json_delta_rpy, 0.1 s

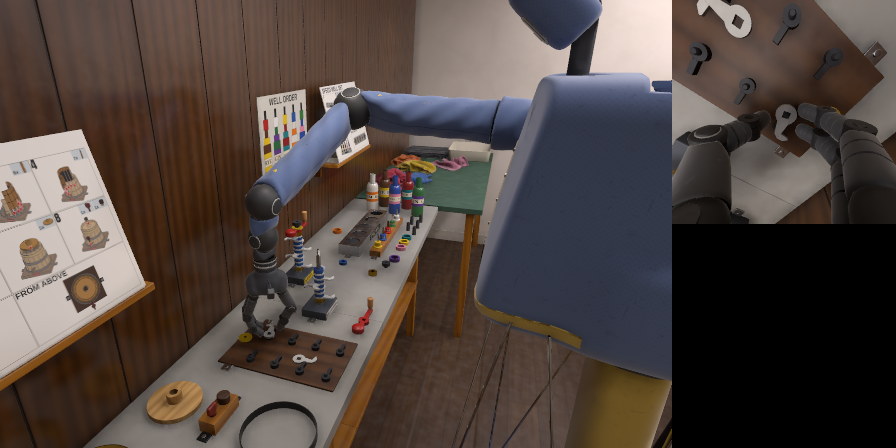R 687 204 48, 1 0 -100, 72 69 0, 34, tips 0 -29 177, 15 27 178, -15 27 178. Base. Camera 10 971 736, 48 -80 -36, -86 -51 -1

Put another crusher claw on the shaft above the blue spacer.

{"arm": {"position": {"x": -0.1, "y": -0.1, "z": -6.1}}}
